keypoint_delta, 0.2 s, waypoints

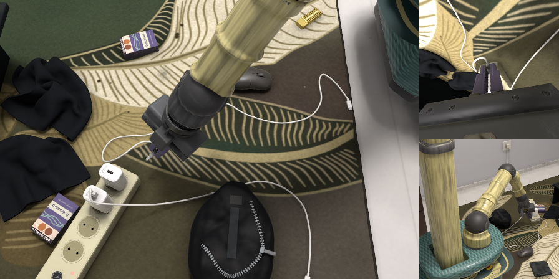R -105 707 306, -42 91 -3, 69 29 -66, 7. Camera 803, 0 91 42, 100 0 0

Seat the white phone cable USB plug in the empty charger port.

R505495497491493502485494515
